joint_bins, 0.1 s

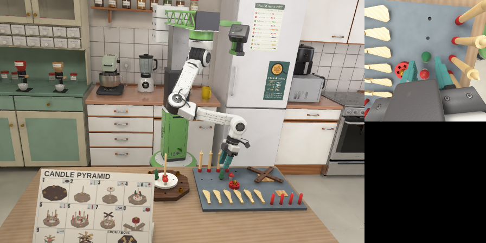R joints 48 58 -113 110 46 -96 158, 757 16 110, 1 -26 -97, -100 -6 0, 39. Torso joints 598. Base. Camera 1908 -623 834, -88 30 -36, 30 95 6

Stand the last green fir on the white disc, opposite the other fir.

128 127 127 126 126 130 127 105 128 128 128 128
